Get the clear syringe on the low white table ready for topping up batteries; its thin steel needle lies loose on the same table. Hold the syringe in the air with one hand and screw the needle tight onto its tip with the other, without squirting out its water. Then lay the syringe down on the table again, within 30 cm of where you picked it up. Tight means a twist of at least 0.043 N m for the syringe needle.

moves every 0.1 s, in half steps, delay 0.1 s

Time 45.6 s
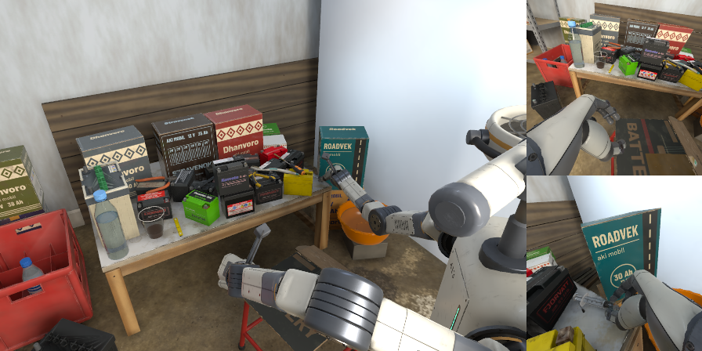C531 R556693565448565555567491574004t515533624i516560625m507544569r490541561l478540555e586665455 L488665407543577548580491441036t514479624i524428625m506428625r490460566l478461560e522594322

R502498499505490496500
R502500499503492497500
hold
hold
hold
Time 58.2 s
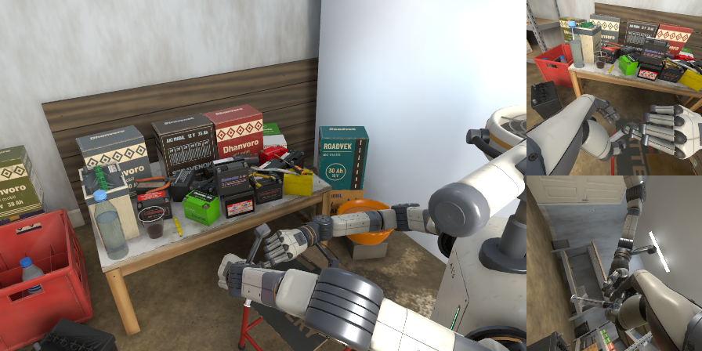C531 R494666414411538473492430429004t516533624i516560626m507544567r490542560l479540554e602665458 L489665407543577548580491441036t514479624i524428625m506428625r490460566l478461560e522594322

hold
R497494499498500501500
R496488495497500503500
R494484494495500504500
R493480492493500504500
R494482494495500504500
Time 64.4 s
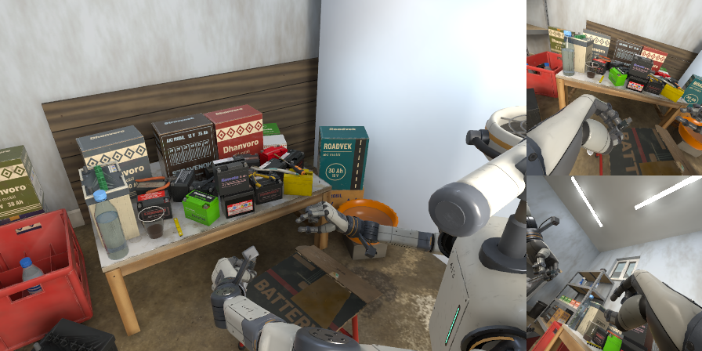C531 R524664454402522496478402501008t515531624i516563625m507543574r490540566l479539560e637676436 L486664406551562560574505433010t515465624i524440625m506441625r490458556l478459551e515608312

R532504565470522499500 L491498497522500497500
R532504565468522500500 L491500497520498498500
R533504567468522500500 L490500495520496498500
R533506567468522500500 L492498494520496498500
R532504565470522499500 L492498494520492498500
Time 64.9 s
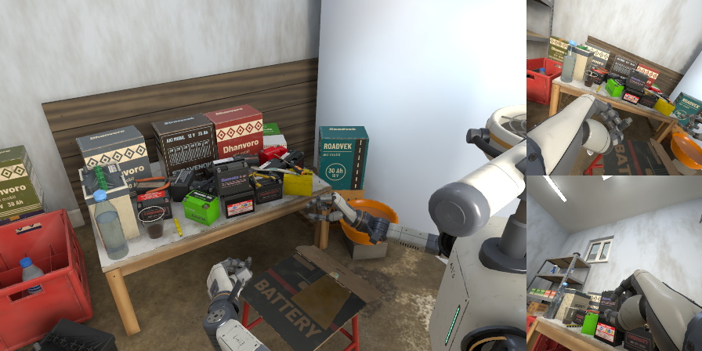C531 R533665473403523509481408533008t515531624i516563625m507543574r490540566l479539560e641677430 L483663406551548571575516436010t515465624i524440625m506441625r490458556l478459551e513620306

R532504565470522499500 L491498497520490496500
R530504566470520499500 L491498497517488494500
R530504566468522500500 L490498495515486495500
R533504567468522500500 L490498495515486495500
R532504565470522499500 L491498497513486496500
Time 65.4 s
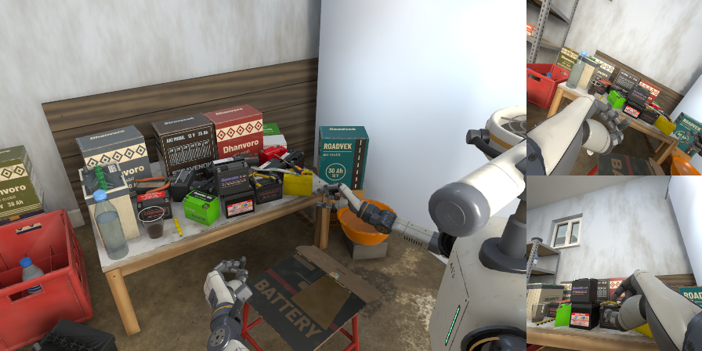C531 R542667491406527520490422561008t515531624i516563625m507543574r490540566l479539560e642678427 L481662405544533583582523447010t515465624i524440625m506441625r490458556l478459551e514631300

R532502565470522499500 L490496495511484494500
R533502567470522499500 L490496495509482495500
R530504566470522499500 L491496497507480496500
R531502568470522499500 L491496497507480496500
R533502567470522499500 L488494496505480496500
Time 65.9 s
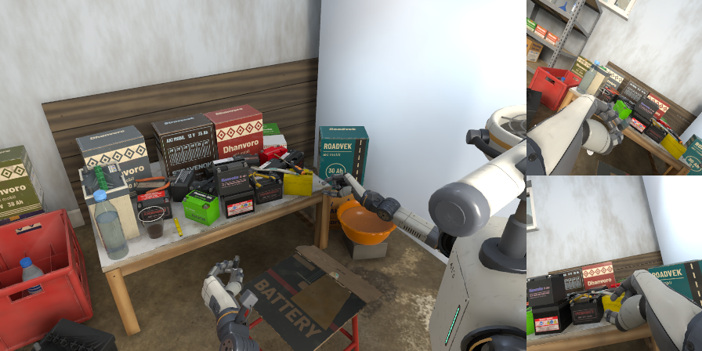C531 R551668510411535529504442582008t515531624i516563625m507543574r490540566l479539560e639679429 L477660405531524592590523464010t515465624i524440625m506441625r490458556l478459551e516641295

R533502567470522499500 L488494496503480497500
R533504567470522499500e481494532 L491494497503482497500
R533502567470522499500 L493496498502486499500
R533502567470522499500 L495498497500490500500
R531502568470522499500 L497498499
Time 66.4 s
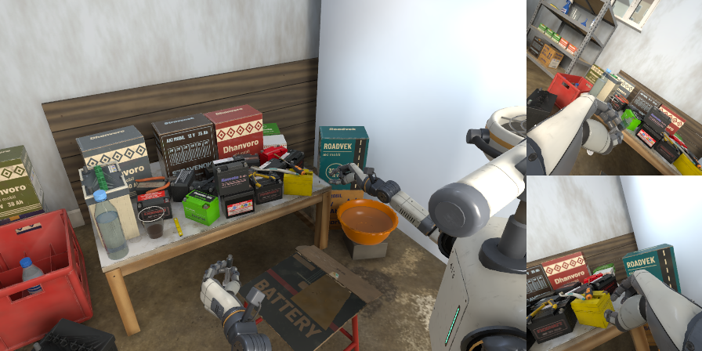C531 R560669528417544535521467592008t515531624i516563625m507543574r490540566l479539560e635678436 L474659404516521596595522479010t515465624i524440625m506441625r490458556l478459551e521654293

R531504568470522499500
R531504568470522499500
R527510571470522499500e475460552
R517520570470520499500
R503528562477516499500
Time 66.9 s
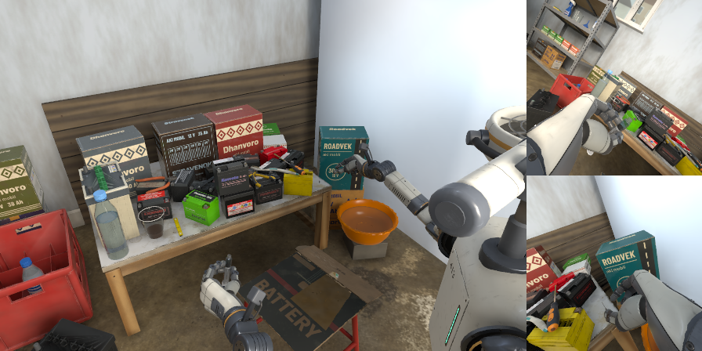C531 R568672547424554536539494592008t515531624i516563625m507543574r490540566l479539560e628670449 L474659403515521597596521480010t515465624i524440625m506441625r490458556l478459551e522656294

R491536549485512499500
R480542536493508498500
R472544524497504499500
R468544517
R467542515
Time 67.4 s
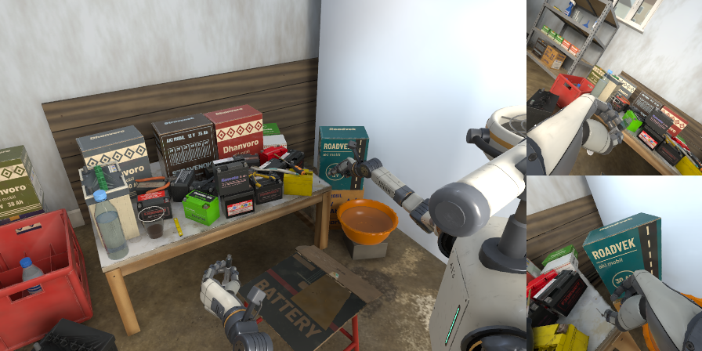C531 R564682558427559535546504589008t515531624i516563625m507543574r490540566l479539560e618664458 L474659404515521597596521480010t515465624i524440625m506441625r490458556l478459551e522656294

R470536512
R478528509
R485518507
R494508502
hold
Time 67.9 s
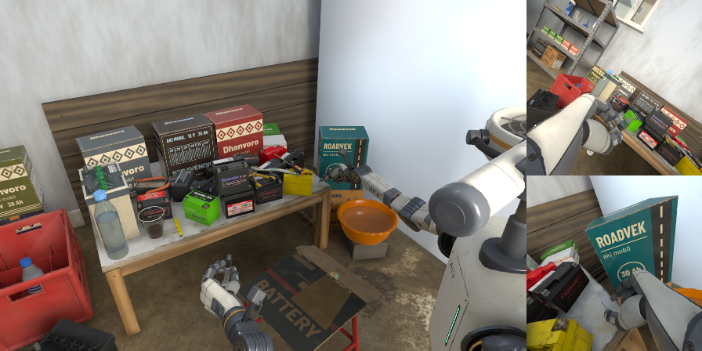C531 R558690561427559535546503589008t515531624i516563625m507543574r490540566l479539560e609663459 L474659404515521597596521480010t515465624i524440625m506441625r490458556l478459551e522656294

Lt502477491i497512496m500514493r500499499l500499500
hold
R498502501t500503499
R494504502t500507498i500496499m500500498r500500498l500500498
R490508503t500502500i499500500m500501500r499500500l501500500
R486510502t500504499i500497499m500500499r500500499l500500499
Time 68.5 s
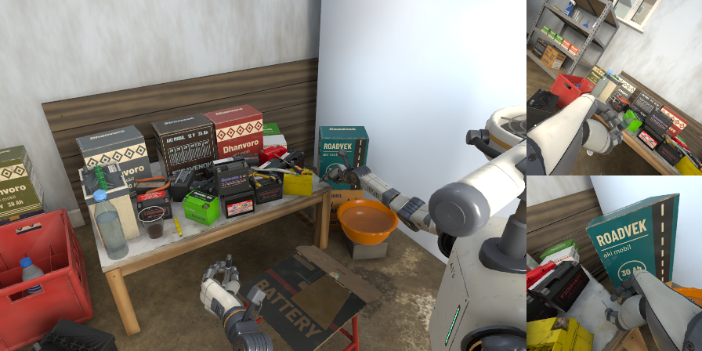C531 R557691561427559535546503589003t516535623i516561625m507543574r490540565l478539559e609663459 L474659403515521597596521480010t515465624i523440625m507441625r490457556l478458551e522656294

R488510502t500505499i501495499m500500497r500500497l500500497
R490506503l501500497
R494504502t500504499m500500497r500500497l501501497
Rt499496501i499504501m500500503r500500503l500500503
Rt499493502i499505502m500500502r500500502l500499503
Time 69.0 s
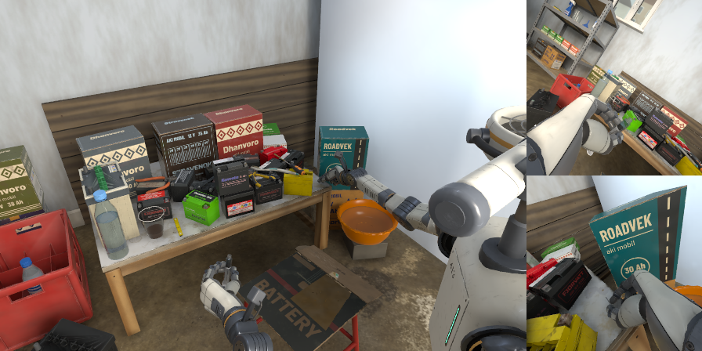C531 R554692561427559535546503589000t516540622i516557624m507543570r490540562l479540556e605663460 L474659403515521597596521480010t515465624i523440625m507441625r490457556l478458551e522656294

R500500500m500500502r500500502
Rt500496501m499500502r500500502l500500501
hold
R500502500
R500504500
R500506500
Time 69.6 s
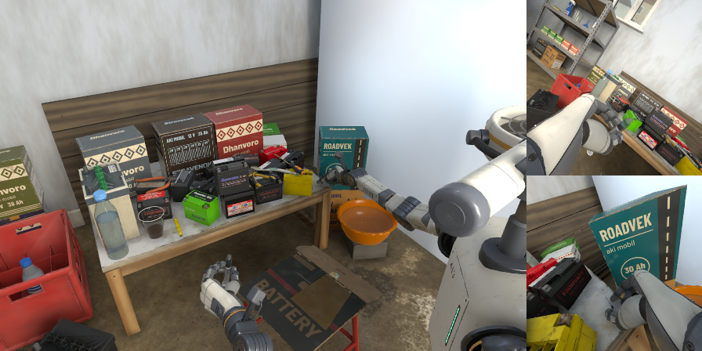C531 R554693561427559535546503589005t515533624i516562626m506543574r490540566l478539559e605663460 L474659403515521597596521480010t515465624i523440625m507441625r490457556l478458551e522656294

R500506500
R500504500
R500504500
R500506500
R500500500 Li499511496m499513494
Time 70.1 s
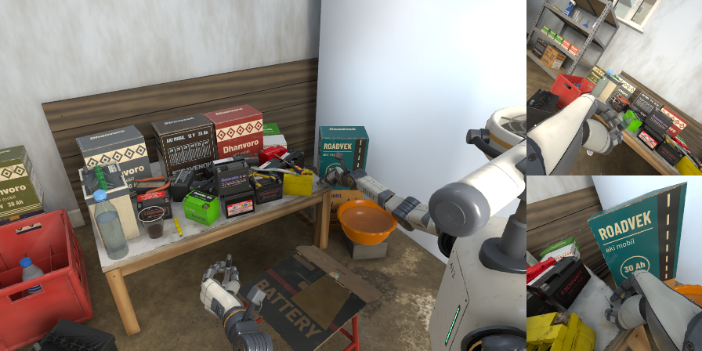C531 R554694561427558536546503589005t515532624i516561625m506543575r490540566l478539559e605663460 L474659403515521597596521480010t515465624i523440625m507441625r490457556l478458551e522656294

hold
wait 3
Ri499500500
Rt500502500i500498500
R498498501t500503499i500497499m500500498r500501498l500500499
R496498501t500503499m500500497l501500498
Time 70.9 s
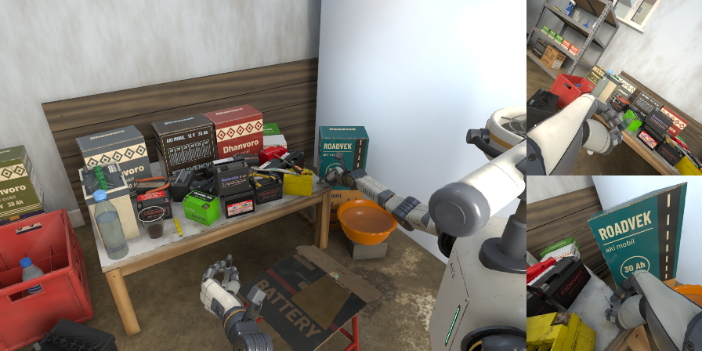C531 R554694561427559535546503589004t515533624i516561626m506543575r490540566l478539559e605663460 L474659403515521597596521480010t515465624i523440625m507441625r490457556l478458551e522656294

Rt500503499i500498499r500500497
Ri500499500m500500498r500500498
Rt500498501i500502501m500500502r500500502l500500502
Rt500499500i500501500m500500501r500500501l500500501
Rt500500501i500500501m500500502r500500502l500500502
Rt500501500i500498500m501500500r499500500l500500499
Rt500501500m500500499r500500499
Rm500500501r500500501l500500501
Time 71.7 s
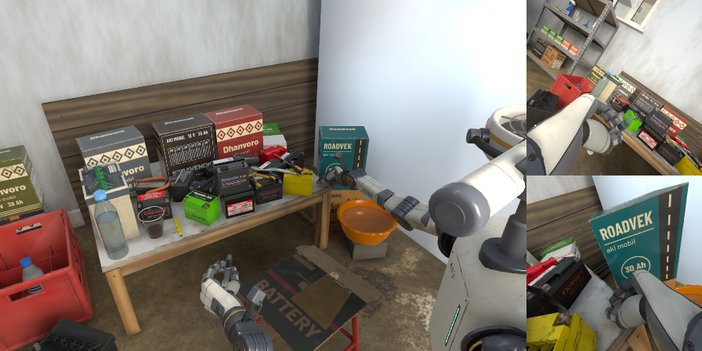C531 R554693561427559535546503589000t515535624i516558625m506543573r490540565l479539559e604663460 L474659403515521597596521480010t515465624i523440625m507441625r490457556l478458551e522656294

Rt500502500i500498500m500500499r500500499l501500500
Rt500499500i499500500m500500501r500500501l500500501
Rt500501500i500498500m500500499r500500499l500500499
Rt500499500i500499500m500500501r500500501l500500501
Rt500502500i500498500m500500499r500500499l500500499
Rm500500499r500500499
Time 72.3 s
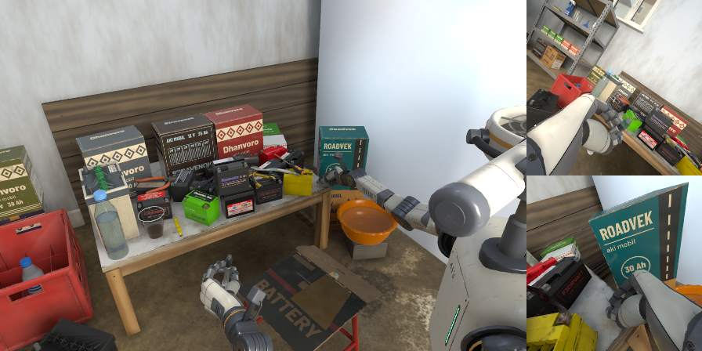C531 R554693561427559535546503589000t515536624i516556625m506543573r490540565l479539559e604663460 L474659403515521597596521480010t515465624i523440625m507441625r490457556l478458551e522656294

Rt500499500m500500501r500500501l500500501
Rt500500501i500501500
hold
Rt500501500 Li498510496m498514493
hold
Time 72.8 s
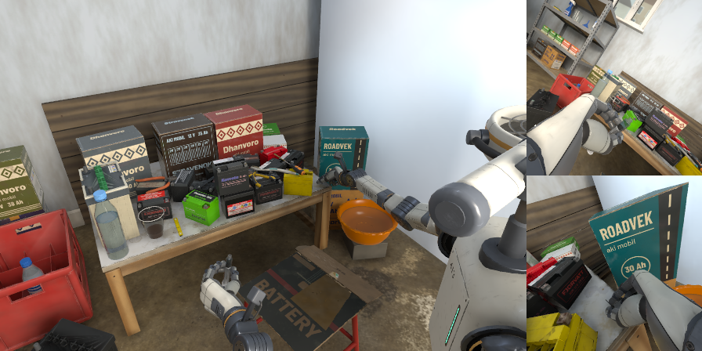C531 R554693561427559535546503589000t515537625i516555625m506543574r490540566l478539560e604663460 L474659403515521597596521480010t515465624i523440625m507441625r490457556l478458551e522656294

hold
hold
Rt499504500i500496500
hold
Rt500504500i501495500
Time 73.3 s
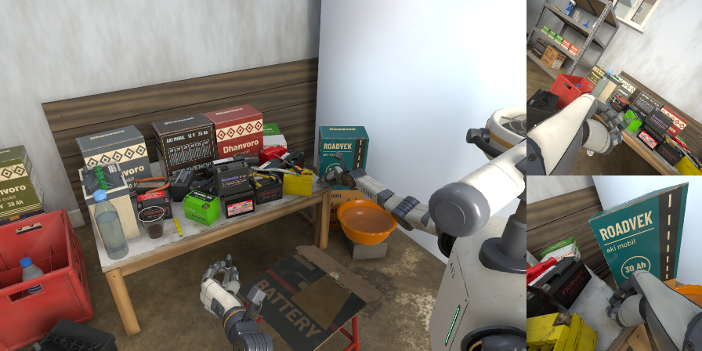C531 R554693561427559535546503589000t515538624i516555626m506543574r490540566l478539560e604663460 L474659403515521597596521480010t515465624i523440625m506441625r490457556l478458551e522656294

Rt501502499i501497499r500500499l501500499
Rm500500498r500500498l501500498
Ri500497498m500500497r500500497
Ri500500499l500501498
R500500500
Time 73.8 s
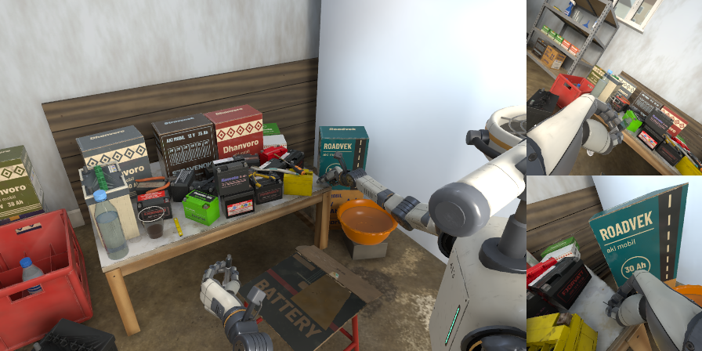C531 R554693561427559535546503589000t515537625i517551625m506543572r490540565l479539558e604663460 L474659403515521597596521480010t515465624i523440625m506441625r490457556l478458551e522656294

hold
hold
R501500502
hold
R501498502
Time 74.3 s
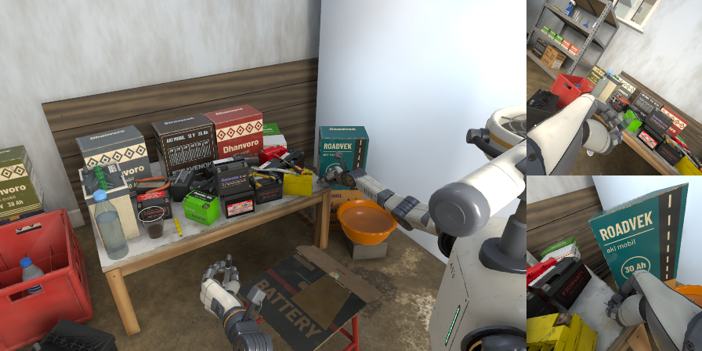C531 R554693562427559535546503589000t515537625i517551625m506543571r490540563l479540557e604662460 L474659403515521597596521480010t515465624i523440625m506441625r490457556l478458551e522656294

R501498504
R501496502
R501496502
R500496500
R500496500
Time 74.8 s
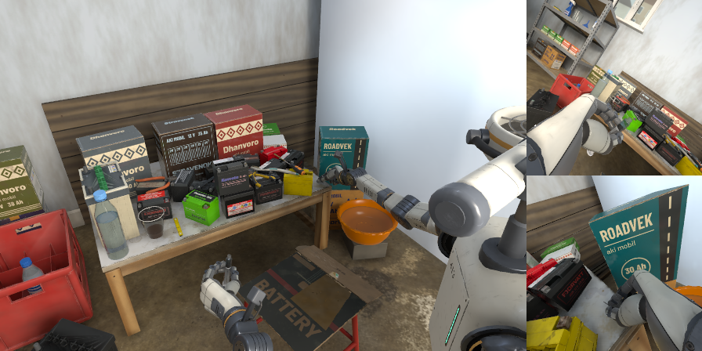C531 R554693562427559535546503589000t515537625i517551625m506543571r490540563l479540557e604662460 L474659403515521597596521480010t515465624i523440625m506441625r490457556l478458551e522656294

hold
hold
hold
R500490500
R504478499
R518460492
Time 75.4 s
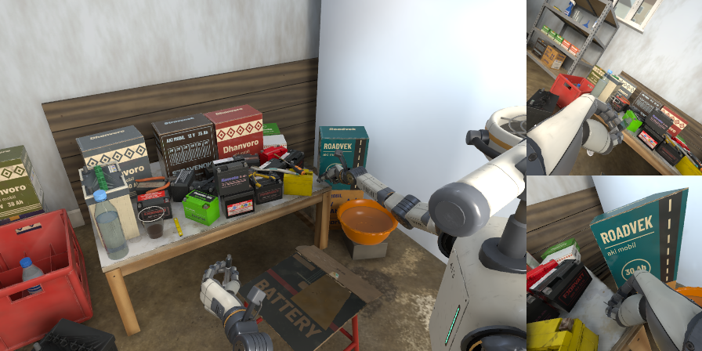C531 R554691562427559535546503589000t515537625i517551625m506543571r490540563l479540557e604662460 L474659403515521597596521480010t515465624i523440625m506441625r490457556l478458551e522656294

R536446482
R547430470500498500500
R550424459500494500500
R524432439498484501500
R490450423497476503500
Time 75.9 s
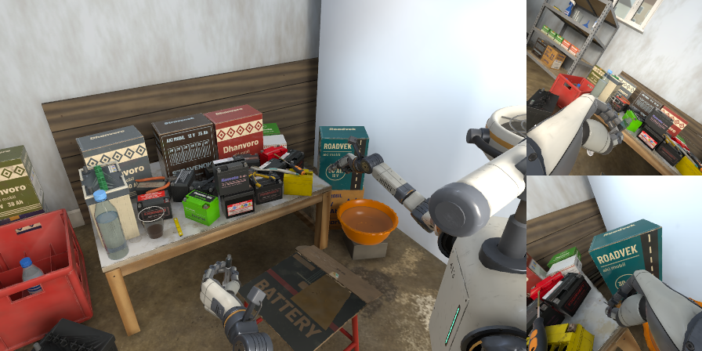C531 R565674554426559534544503590000t515537625i517551625m506543571r490540563l479540557e619663458 L474659403515521597596521480010t515465624i523440625m506441625r490457556l478458551e522656294

R466462414497470503500
R450472411497468503500e522512482
R444476411497466505500e517508486
R442478412497466505500e511508490
R442478414497468505500e506506494
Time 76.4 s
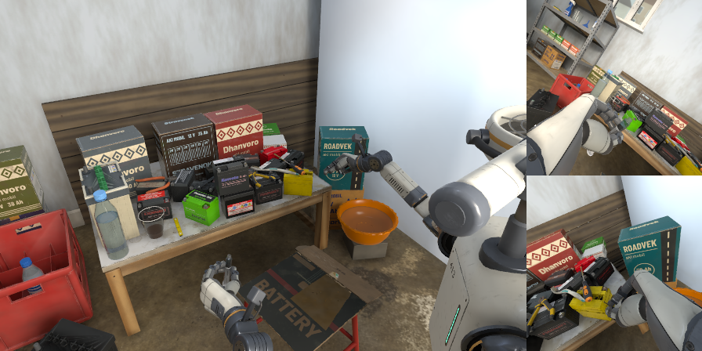C531 R553665531418557511518506598000t515537625i517551625m506543571r490540563l479540557e626667453 L474659403515521597596521480010t515465624i523440625m506441625r490457556l478458551e522656294

R444478413497468503500
R444478413497466503500
R442478412496466506500 Lt501478492
R442476414496468506500
R442476414497468503500
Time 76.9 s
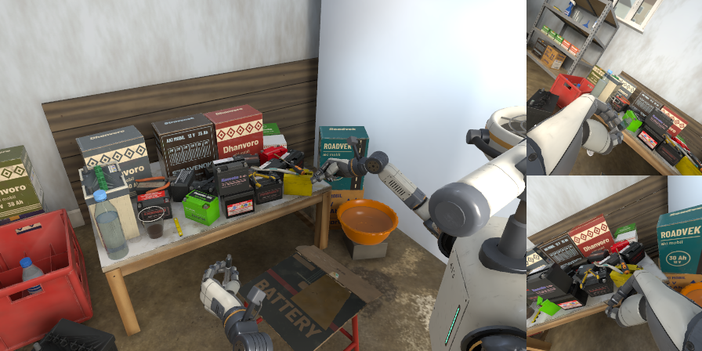C531 R538658506417554486489508599000t515537625i517551625m506543571r490540563l479540557e627668452 L474659403515521597596521480010t515466624i523440625m506441625r490457556l478458551e522656294

R442476412497466503500
R442476414497466505500e489484516
R443478416497468505500
R442476414497468505500
R445476415497468505500
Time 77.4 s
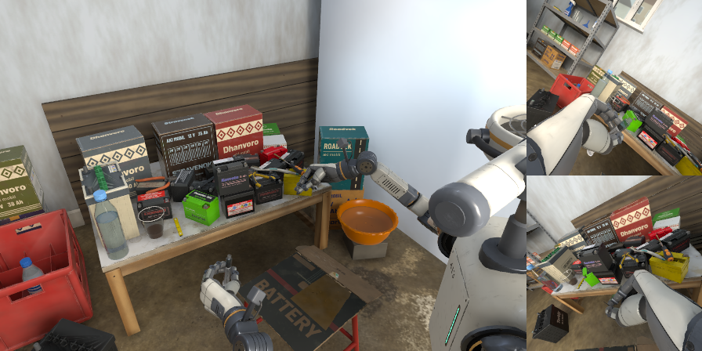C531 R522652482423550460459509591000t515537625i517551625m506543571r490540563l479540557e623664456 L474659403515521597596521480010t515466624i523440625m506441625r490457556l478458551e522656294

R442476414497468503500
R442476414497470503500
R443476416497470505500
R440476414497468505500 Lt501477491i499509497
R440476414497468505500
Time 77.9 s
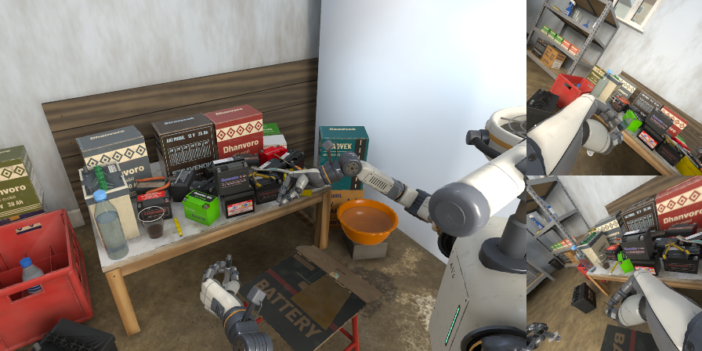C531 R507645457437547438434509575000t515537625i517551625m506543571r490540563l479540557e614657462 L474659404515521597596521480010t515466624i523440625m506441625r490457556l478458551e522656294

R441476416497470505500
R438478415497470503500
R440476412497470505500
R440476412497468505500
R440480414497470505500
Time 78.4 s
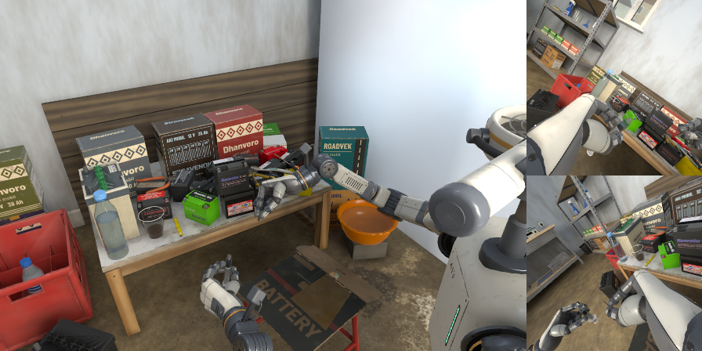C531 R492639433456543421415508552000t515537625i517551625m506543571r490540563l479540557e593656462 L474659404515521597596521480010t515466624i523440625m506441625r490457556l478458551e522656294

R444484417497474505500
R454498429499480503500
R465512444499486503500
R474526460
R482532472500498500500
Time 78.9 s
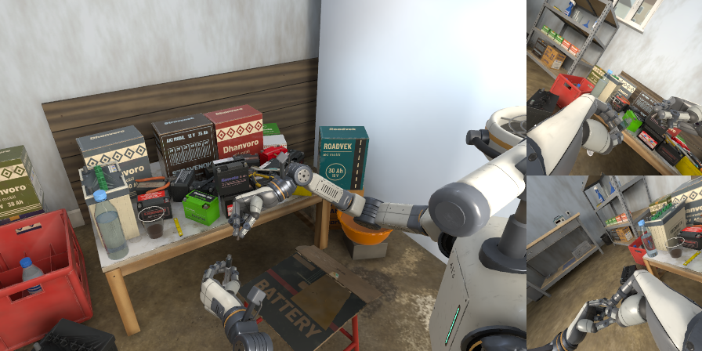C531 R480638413472541413406506534000t515537625i517551625m506543571r490540563l479540557e573657454 L474659404515521597596521480010t515466624i523440625m506441625r490457556l478458551e522656294

R489528480
R493522485
hold
R499504496
hold
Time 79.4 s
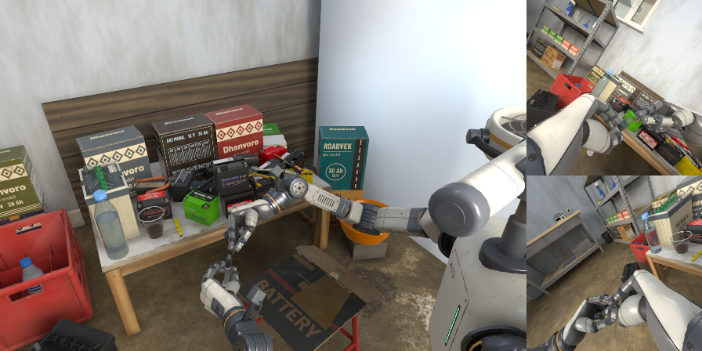C531 R478644409472541413406506533000t515537625i517551625m506543571r490540563l479540557e572660451 L474659403515521597596521480010t515466624i523440625m506441625r490457556l478458551e522656294

R500500500
hold
R496498501497500499500
R494498500495500497500
R491500499492498496500
R491500499490498495500
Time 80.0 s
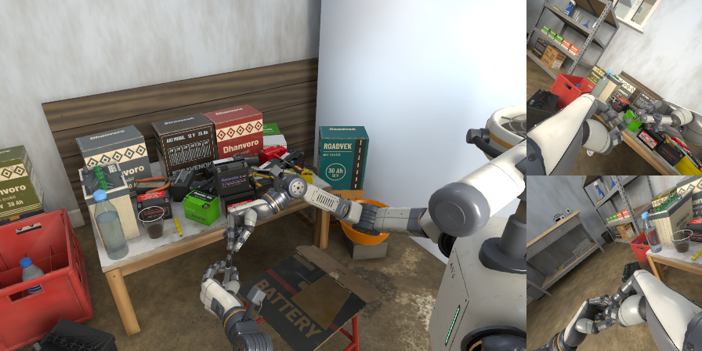C531 R477643409473540413406508533000t515537625i517551625m506543571r490540563l479540557e571660450 L474659403515521597596521480010t515466624i523440625m506441625r490457556l478458551e522656294

R491498499492498494500
R494500500494498496500
hold
R500500500
hold
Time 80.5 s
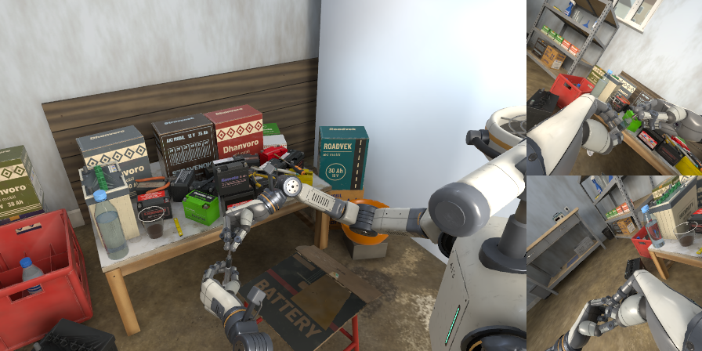C531 R475643409476536410406513531000t515537625i517551625m506543571r490540563l479540557e569659449 L474659403515521597596521480010t515466624i523440625m506441625r490457556l478458551e522656294

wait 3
R499502498
hold
R499504498
R499504498
R499504498
